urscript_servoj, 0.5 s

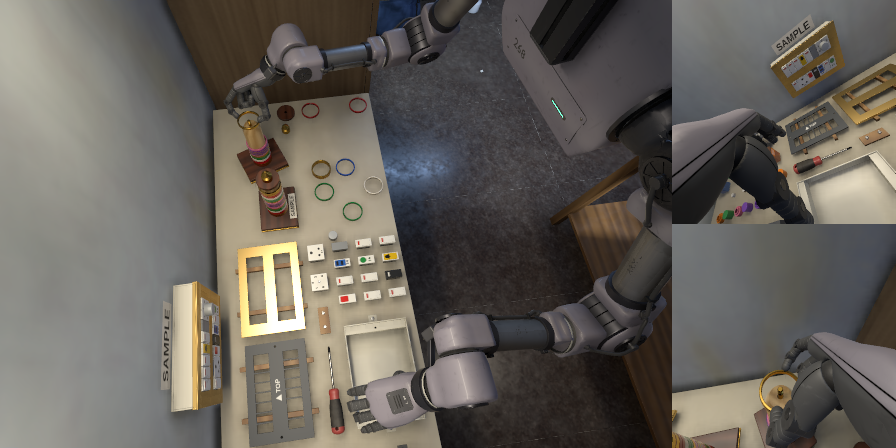R joints 2 20 97 21 -55 52, 540 -359 218, 27 49 -83, 80 -59 -9, 32, tips 14 15 113, 24 78 113, 5 45 63, -12 43 56, -28 40 52. L joints -9 25 121 18 -73 13, 433 359 258, 0 0 -100, -100 0 0, 96, tips 15 12 123, 26 -105 124, 5 -106 125, -16 -106 122, -40 -102 103. Torso joints 720. Base. Camera 505 304 1062, -11 -34 -93, -95 30 0
servoj([0.0409, 0.3535, 1.6954, 0.3644, -0.9562, 0.9080]) # right
rq_move(171) # right
set_thumb([0.014, 0.015, 0.113]) # right
set_index([0.024, 0.078, 0.113]) # right
set_middle([0.005, 0.045, 0.063]) # right
set_ring([-0.012, 0.043, 0.056]) # right
set_little([-0.028, 0.040, 0.052]) # right
servoj([-0.1565, 0.4400, 2.1099, 0.3149, -1.2722, 0.2309]) # left
rq_move(0) # left
set_thumb([0.015, 0.012, 0.123]) # left
set_index([0.026, -0.105, 0.124]) # left
set_middle([0.005, -0.106, 0.125]) # left
set_ring([-0.016, -0.106, 0.122]) # left
set_little([-0.040, -0.102, 0.103]) # left
set_torso([0.720])
set_base([0.000, 0.000, 0.0000])

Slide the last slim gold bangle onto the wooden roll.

servoj([0.0607, 0.3116, 1.4667, 0.4451, -0.7602, 0.7925]) # right
rq_move(212) # right
set_thumb([0.017, 0.030, 0.110]) # right
set_index([0.023, 0.063, 0.109]) # right
set_middle([0.005, 0.045, 0.062]) # right
set_little([-0.028, 0.041, 0.051]) # right
servoj([-0.1557, 0.4386, 2.1096, 0.3142, -1.2727, 0.2301]) # left
